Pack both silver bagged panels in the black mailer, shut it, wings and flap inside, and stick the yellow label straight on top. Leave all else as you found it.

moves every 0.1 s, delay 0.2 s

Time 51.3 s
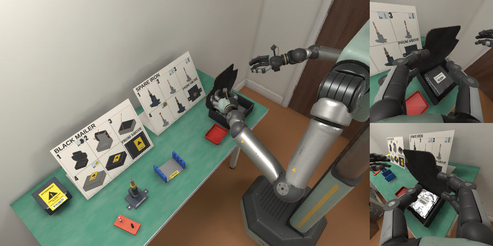C551 R590743538406533496502515599053t500472645i523518648m500542647r477528646e730718519 L543742487489534593597485517070t500539649i523490648m500452648r477469648e585716351

Lt500491496i500501499
hold
hold
R492499504502500502500 L495498507503501502500
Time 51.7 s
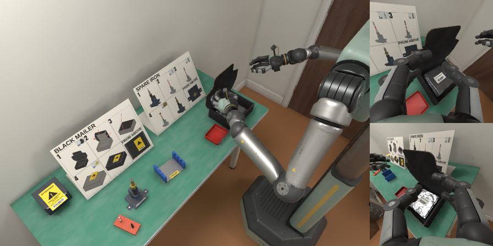C551 R590743538406533496502515599054t500472645i523509647m500543647r477528646e730718519 L543742487489534593597485517056t500529646i523492647m500455647r477472647e585716351

R482498509505500505500 L488498515506501506500
R472498514508500508500 L481499522507501508500
R468500517509500510500 L478500526508501509500
R469503518508500509500 L478504526508501509500
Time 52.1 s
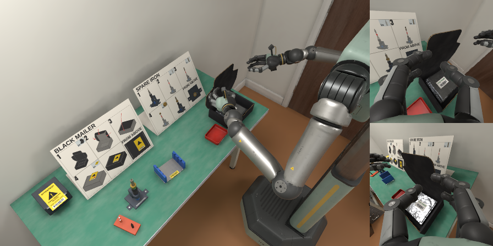C551 R582743542404527498501509600054t500472645i523509647m500544647r477528646e724722519 L538742493488526596598491515055t500528645i523492647m500455647r477472647e583719357

R475508515506500507500 L482509522507500507500
R483515509503500505500 L489515515504500504500
R491520503500501502500 L496520508501499501500
R497520498497502498500 L502520503498498497500
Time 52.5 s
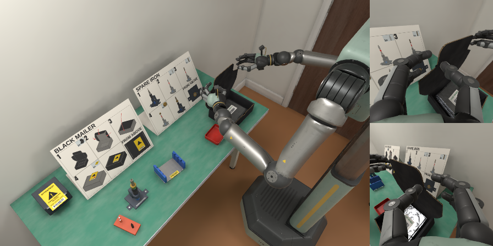C551 R570748549401516500500500600054t500472645i523509647m500544647r477528646e712726520 L529747503487516598599500514055t500528645i523492647m500455647r477472647e581724368

R500516495494504495500e497503496 L505515501496496494500
R501509492491508491500 L508509500492493490500
R501502491489510487500 L510502501489490487500
R500497492488511485500 L509498501487488486500
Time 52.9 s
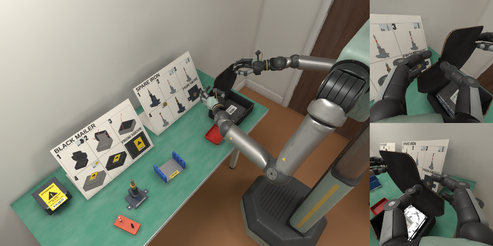C551 R569754547403523505507508599054t500472645i523509647m500544647r477528646e710727517 L531753504483523596598492520055t500528645i523492647m500455647r477472647e584726371

R500497492487511484500 L507497501486488485500
R498498494488511483500 L505497502485489486500e493501514
R497499495489510482500r500497500 L505498503484490487500t500500501r500504499
R496500493489509481500r500494500 L506499504482491487500r500506499
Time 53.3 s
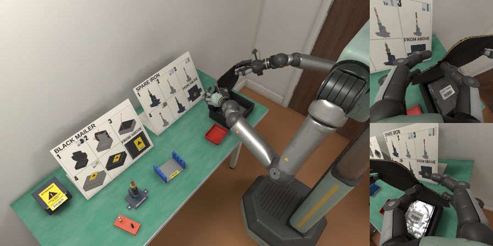C551 R569754545413547514527522594054t500472645i523508647m500544647r477530647e706729514 L534753504474547584589477540055t500528645i523492647m500455647r477470647e585727374

R496501492490508480500r500491499 L507501505481492488500t500500501r500509498
R497502490491506480500t500501500r500488499e449505488 L508501506482493489500r500512497e497506552
R497502488492505482500r500487497e442507470 L511502506484494489500r500514497e512509563
R497503484493503487500r500486497e451505465 L514503506488497492500e520507557
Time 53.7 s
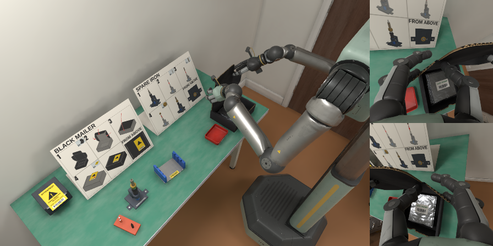C551 R568755542435574515547524585054t500472645i523508647m500544647r477529647e690731513 L536754506476574563578475558055t500528645i523492647m500455647r477470646e581729390

R497504482495501492500r500488497e468502469 L517504506492499495500e522505541
R499505482498500498500t500499500r500488497e492502482 L519504504498500498500t500500499r500500501e520505516
R499504482501499502500r500491498e511503497 L519504504502500500500e518506496
R500503486502499503500r500495499e517501507 L515504503503500501500r500497502e512504488
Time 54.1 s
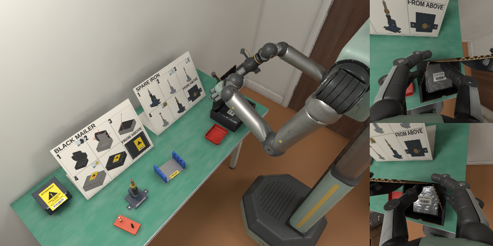C551 R568757536442581513551523583053t500473645i523508647m500544647r477524646e677733500 L542756507480581556575476562055t500528645i523492647m500455647r477472647e590732405

R499503489501499503500r500499500 L511503503503501502500e507502487
R498502493500499503500i500499500r500503501 L506503503i500501500r500506500
Ri500498500r500505501 Lr500512498
Ri500497500r500507502 Li500504499r500513498
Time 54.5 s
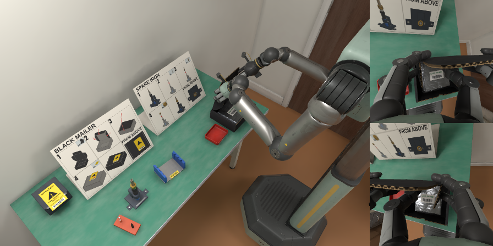C551 R568758532440579514550524583054t500472645i523510647m500544647r477527646e683733502 L545757508478579557576477561055t500528645i523491647m500455647r477467648e594733401

Ri500495499 Li500505498
Ri500494498r500501501 Li500505498r500510498
hold
hold
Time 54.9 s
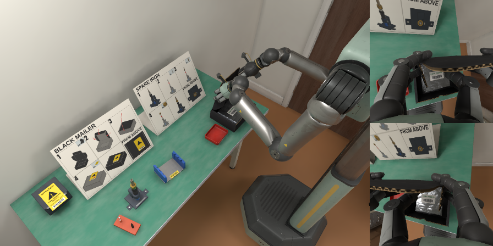C551 R567758532440579514550524583054t500472645i523508647m500544647r477535648e683733502 L545757508478579557576477561055t500528645i523493646m500455647r477471647e594733400

hold
hold
R500500497 L504499501
R500501495501499502500 L505499500502501500500
R501501493 L507500499
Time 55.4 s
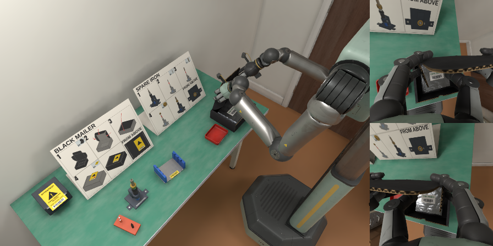C551 R567758532440579514550524583054t500472645i523507646m500544647r477535648e684733502 L545757508478579558576477561055t500528645i523494646m500455647r477472647e594733400

R501501491500498502500 L508501497503501501500
R501502491501498503500 L508501496503501501500
R502503490502498505500 L508502496504502502500
R505505490502497507500i500502501 L510505495506502503500
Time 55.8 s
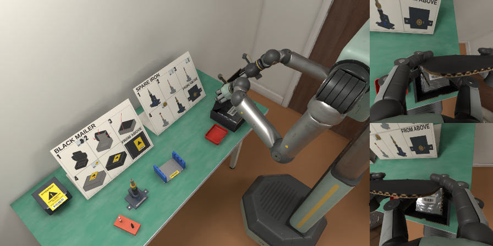C551 R568759530438577514549524584054t500472645i523507646m500544647r477536648e688733504 L547758506478577560576476560055t500528645i523495646m500455647r477472647e595733395

R508508489503496509500i500504501 L512507492508503504500
R510510489504496511500i500505501 L512509490510504505500i500494502
R512512489505496512500i500504500e539495505 L512511490512504506500i500491503r500508498
R513513489505495514500i500501499e538494501 L512513489514505508500i500488504r500509498
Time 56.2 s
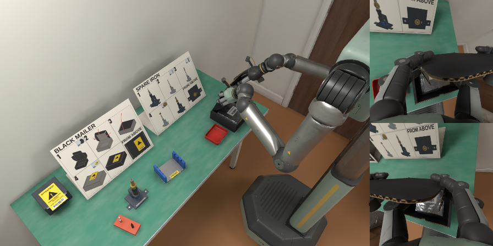C551 R572761526429569514542525587054t500472645i523510647m500544647r477537648e700732506 L551761503476569568580475555055t500528645i523495645m500455647r477473647e597732381

R514514490506494515500i500498499e535494496 L512513489514506509500i500490503
R514516491508494515500e530495493 L512514489514506510500i500499500
R513517492509495515500e525495492 L511515489514506511500i500506498
R512517491510495514500 L511515490512506512500i500508498
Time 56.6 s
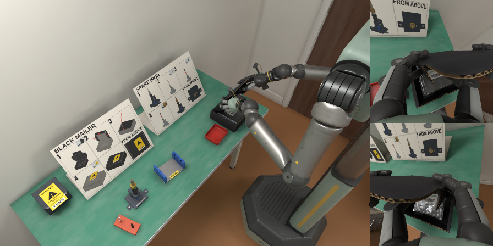C551 R576766523417554513531525592054t500472645i523510646m500544647r477536648e715730506 L555765498474554580586475545055t500528645i523484649m500455647r477475646e603729366

R512518492513495513500 L510516490511505514500e508495486
R511518493515495512500 L509516491510505516500i500505499
R511517493516496510500 L508516491508505518500i500506498
R510517494517496509500 L507516491506504519500i500506497
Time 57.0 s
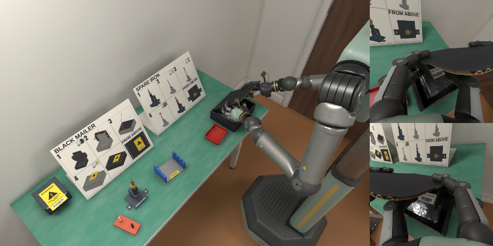C551 R581773520408535514520514597054t500472645i523509646m500544647r477534648e722728502 L559772494472535589593485535055t500528645i523490647m500455647r477478645e607727360

R509515495517497508500 L507514492505503518500i500506496
R508512496514498506500 L506512494504502515500
R507509497510498504500i500498501r500497500 L505508495503502511500i500502498
R504504498506499503500i500497501r500496500 L503504497502501506500
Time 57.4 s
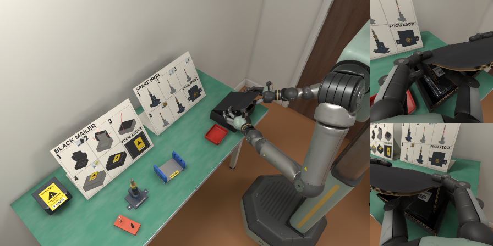C551 R585780518403519517515490598054t500472645i523509646m500544647r477534648e722729500 L562779490469519593595510529055t500528645i523494645m500455647r477480645e609728360

Rr500495499
R501500499i500497500r500495499
Ri500497499r500495499
R500499499i500498499r500496500
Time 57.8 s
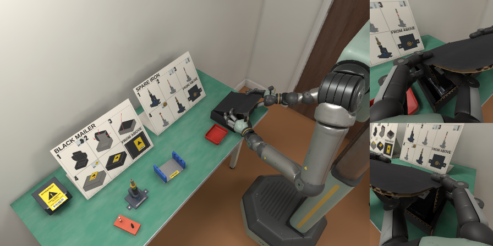C551 R586781518403516517514485598054t500472645i523508648m500544647r477532648e721729500 L562780490469516594595514529055t500528645i523494645m500455647r477480645e609728361

R500497501501500499500i500500499r500499500
R501494503502500497500i500501500r500501500
R504490505502500497500t500499500i500502501m500501500r500502500
R508488507502498498500t500498500i500504501m500502500r500503500
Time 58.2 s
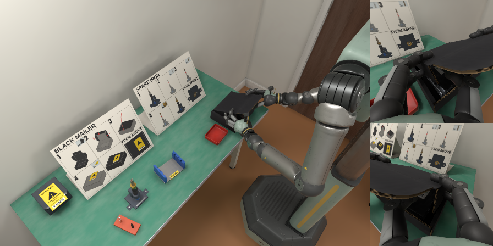C551 R586780518403517517514484598054t500472645i523506647m500544647r477531648e722729500 L562780490469516594595514529055t500528645i523494645m500455647r477480645e609728361

R515488506502493501500t500495500i500509500m500506500r500504499
R521488507501490503500t500491500i500514499m500509500r500507499
R525491511498491505500t500489500i500517499m500511500r500509499
R527494516494493506500t500488500i500522500m500512500r500510500
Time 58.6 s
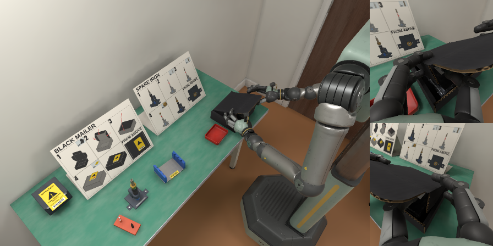C551 R592775521402517509506481598063t500468645i523514647m500549647r477535647e729724508 L562780490469516594595514529055t500528645i523494645m500455647r477480645e609728361

R524495522492493504500t500487500i500523500m500512500r500511500 Li500497503
R517494528491492500500t500487500i500523500m500512499r500511500e507482531
R505490534491488491500t500487500i500521500m500511500r500512500 Li500496503
R493486538492484483500t500487500i500517500m500508500r500512500 Li500496502
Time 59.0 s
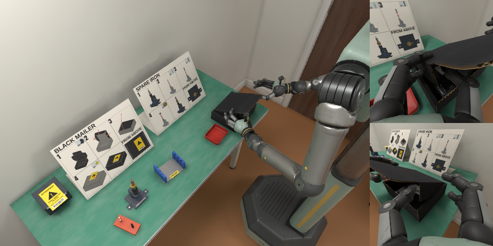C551 R601773529401512498497490600087t500457645i523536647m500561647r477546647e734717518 L562780490469516594595514529055t500528645i523493646m500455647r477479645e609728361

R481487529494482480500t500487500i500514500m500511498r500512500
R471490519495482478500t500490500i500509499m500507498r500507499 Li500499500
R462497502496483479500m500504498 Li500502498
R456501488496484481500m500500501r500500499 Li500503497
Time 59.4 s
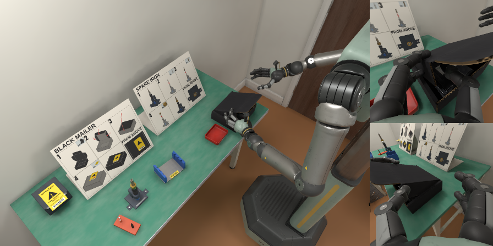C551 R595769543412538470471508595116t500441645i523558647m500575646r477561647e723708541 L562780490469516594595515529055t500528645i523489649m500455647r477479645e609728361

R452502482497485482500m500498501r500499500 Li500504497
R454503482497486483500 Li500506497
R464503484498489486500m500497501 Li500508497
R473501488499491490500m500497500r500499500 Li500508497
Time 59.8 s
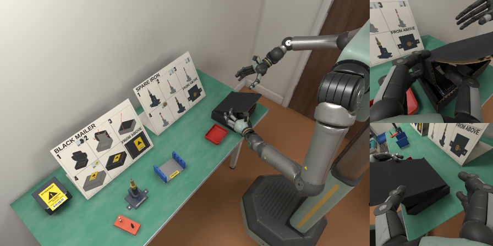C551 R578770538431555452456521587119t500438645i523560646m500575646r477561646e690706549 L562780490469516594595514529055t500528645i523490646m500455647r477479645e609728361

R488500493499495494500m500497500 Li500508498
Rm500497500
R502499499m500498500 Li500496502
Rm500497500 Li500491503
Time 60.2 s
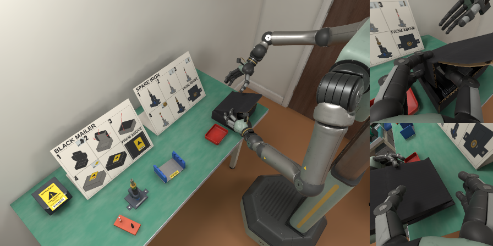C551 R568772534444561444451530582116t500438645i523560646m500571647r477560646e675703550 L562780490469516594595514529055t500528645i523496645m500455647r477481645e609728360

Rt500501500 Li500489503
R497502499500501499500m500497500 Li500490502
R492507497498504497500 Li500499500
R486514494495506495500m500497500 Li500504499
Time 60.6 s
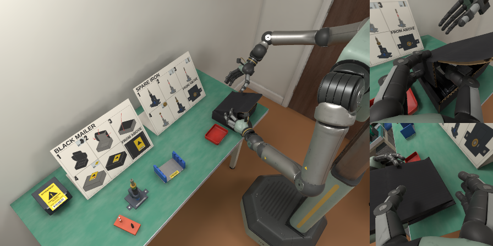C551 R568772534444562444451530582112t500438645i523560646m500568647r477560646e674703550 L562780490469516594595514529055t500528645i523488648m500455647r477480645e609728360

R481519491493508494500 Li500507498
R481520490493509494500m500497500 Li500509497
R487517489495507495500m500497500 Li500512496
R495512490497504497500m500497500 Li500512495
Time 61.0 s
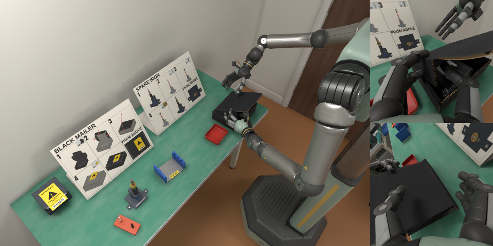C551 R561779532443561445462540583108t500439645i523560646m500565647r477560646e664705544 L562780490469516594595514529055t500528645i523488648m500455647r477481645e609728361

R502509490m500497500 Li500512495
R505506491 L503498500499499501500
R505504493 L505495500498496502500i500504498
R503502495 L507491497497495502500i500497501
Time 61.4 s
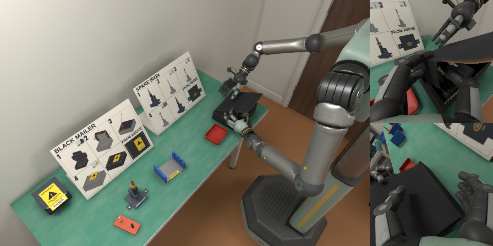C551 R559784527443561445468545583104t500439645i523560646m500561647r477560646e663707541 L562780490468516593594515529055t500528645i523498644m500455647r477481645e609728360

R502500496 L507488492497497502500i500490504
L504486486499501502500i500487505
L501488479503506501500i500486505
R500500499500500499500 L497490473506509499500i500492502
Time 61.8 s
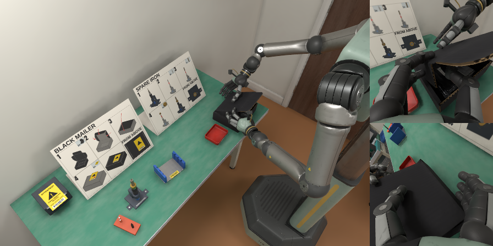C551 R560785526443561445468545584104t500439645i523560646m500561647r477560646e664708541 L565775487465519592593519532055t500528645i523492647m500455647r477481645e613726356

R500500499 L492494470508507497500i500502499
L490498470509504495500i500507498
L491500474508502494500i500507498
L494499483506501496500
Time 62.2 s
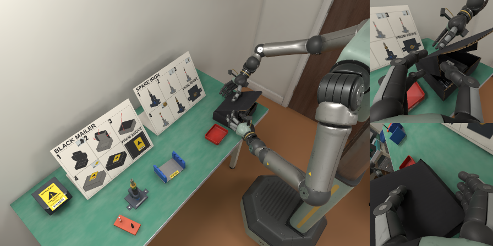C551 R560785526444562445469545583104t500439645i523560646m500561647r477560646e663708541 L562773476474511596596513525055t500528645i523486648m500455647r477481645e607720347

R502499500 L498500492503500498500
hold
hold
Rt500499499
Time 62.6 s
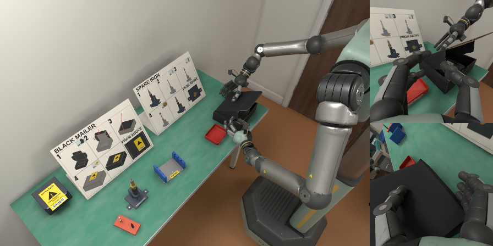C551 R560785526443562445469545583104t500439645i523560646m500561647r477560646e663708541 L560773470476506597597506524055t500528645i523491647m500455647r477481645e607719345

hold
Lt500489501m500495499r500506501
Lt500480495m500495500
Lt500478492m500496500r500506501
Rt500500501 Lt500478490r500506501
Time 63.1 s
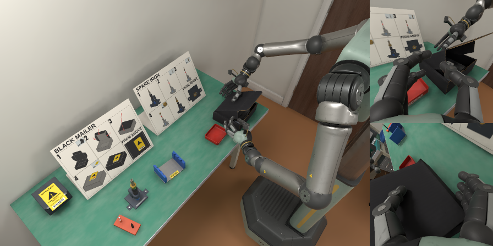C551 R560785526443562445469545584105t500438644i523560646m500561647r477560646e663708541 L560773470475506597597506524047t500517643i523491647m500452647r477485646e607719345

Lt500481491r500506501
Lt500484493
Rt500501500 Lt500485493
Lt500489494
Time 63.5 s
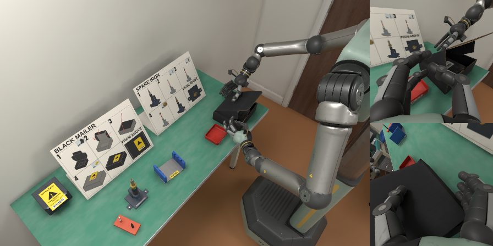C551 R560785526443562445469545583105t500438645i523560646m500561647r477560646e663708541 L560773470475506597597506524027t500496634i523491647m500451647r477491647e607719345

hold
hold
R504501499503497503500 L513498498494502503500
R506502498506493506500 L526496497486504507500
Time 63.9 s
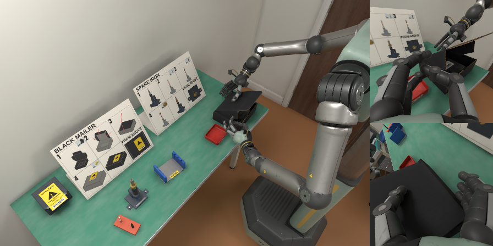C551 R560785526444562445469545583105t500438645i523560646m500561647r477560646e663708541 L560773470475506597597506524018t500487628i523491647m500451647r477492647e607719345

R510504496509489509500 L539495497479505511500t500499497e498482478
R512505496511487511500 L548496499474505513500t500500498e501484481
R511505497510489509500 L548501508473505514500
R508504499507491507500 L545505519473506514500t500500498
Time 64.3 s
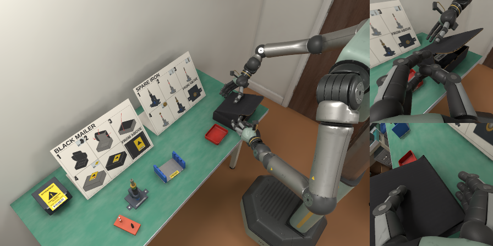C551 R563787524444561444452531582104t500439645i523560646m500561647r477560646e666708542 L575772469479531593596526513017t500486626i523491647m500451647r477492647e607712337

R506503499505493505500 L542509528473506513500t500500497
R504503500504496504500t500499500 L540512533473506512500t500499497
R504502500504496504500 L539513535474506512500t500499497
R504501500504496503500 L539513534474506512500t500499497
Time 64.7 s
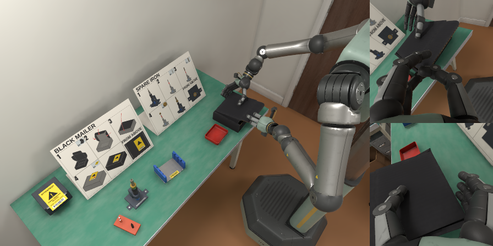C551 R565788524445561444442520579104t500439645i523560646m500561647r477560646e667708543 L593777480477561576588546490017t500486623i523491647m500451647r477492647e618721348

R503501500503497503500 L536515529476506511500t500499498
R503502499503498503500 L531516524479506510500
L518518514485506507500t500500501
R501500499501499501500 L506519503491506504500t500500501
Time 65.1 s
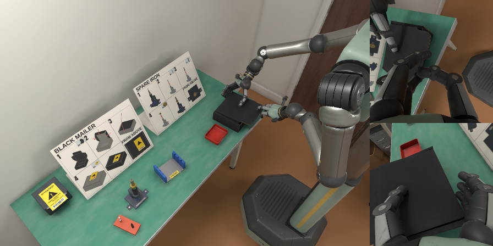C551 R566789524444561444437514577105t500438645i523560646m500561647r477560646e668708543 L609783493471579553578552465016t500484621i523491647m500451647r477492647e635731377

L500521497494505503500t500500499
L498521496496505503500t500500497
L498521498500504505500
L497521499503502508500
